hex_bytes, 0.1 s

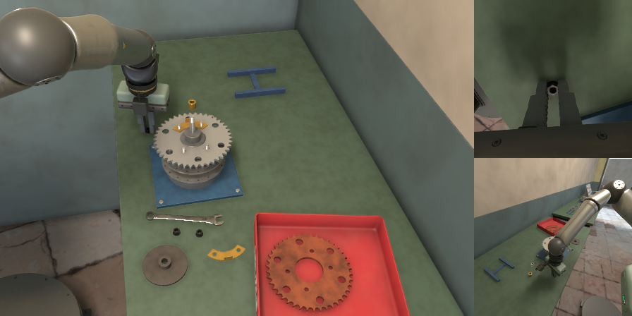R -184 761 816, 0 100 0, 100 0 -7, 11. Camera 777, 3 73 69, 100 -4 0

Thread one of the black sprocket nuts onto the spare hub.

8017FF7DF800800800FF3
